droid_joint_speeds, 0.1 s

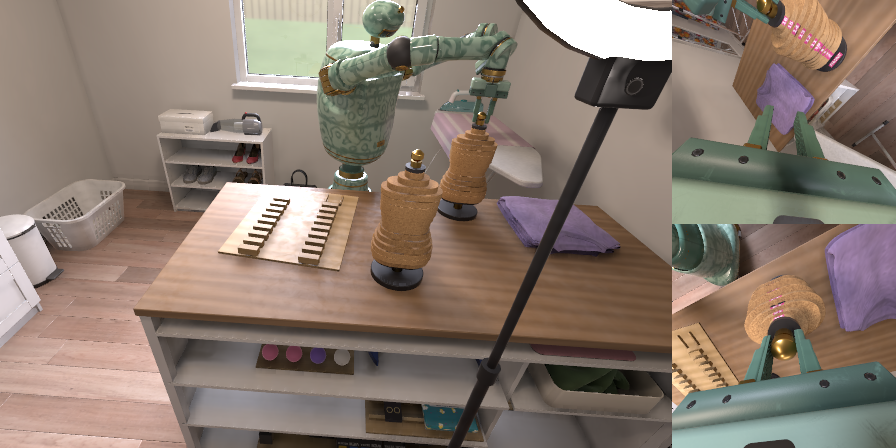R joints 121 12 -108 56 154 -114 143, 586 -110 1152, 0 0 -100, 90 44 0, 29. L joints 125 47 -94 108 117 -69 140, 533 116 1226, 50 -47 -73, -63 38 -68, 29. Torso joints 333. Base. Camera 934 -1308 1443, -52 67 -53, 77 63 5

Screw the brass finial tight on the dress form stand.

[0.10, -0.03, -0.22, 0.00, 0.13, 0.15, 0.89, 0.81, 0.00, 0.00, 0.00, 0.00, 0.00, 0.00, 0.00, 0.74, 0.000, 0.000, 0.000, 0.00]
